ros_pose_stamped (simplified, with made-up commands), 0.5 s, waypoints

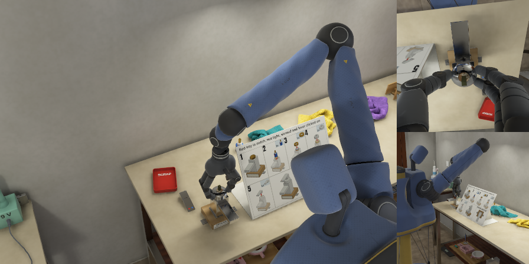R 537 -17 149, 0 0 -100, 29 96 0, 46, tips 0 -34 176, 15 35 178, -15 35 178. Camera -303 623 1316, 64 -42 -64, -56 -83 -2
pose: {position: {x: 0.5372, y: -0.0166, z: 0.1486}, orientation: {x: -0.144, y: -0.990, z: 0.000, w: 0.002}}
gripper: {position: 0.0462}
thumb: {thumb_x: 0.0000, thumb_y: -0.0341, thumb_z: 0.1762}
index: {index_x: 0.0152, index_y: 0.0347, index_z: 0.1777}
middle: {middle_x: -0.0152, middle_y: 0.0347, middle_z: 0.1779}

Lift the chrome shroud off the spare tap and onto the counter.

pose: {position: {x: 0.5376, y: -0.0159, z: 0.1798}, orientation: {x: -0.144, y: -0.990, z: 0.002, w: 0.001}}
gripper: {position: 0.0317}
thumb: {thumb_x: 0.0000, thumb_y: 0.0044, thumb_z: 0.1594}
index: {index_x: 0.0152, index_y: 0.0036, index_z: 0.1677}
middle: {middle_x: -0.0152, middle_y: 0.0027, middle_z: 0.1669}
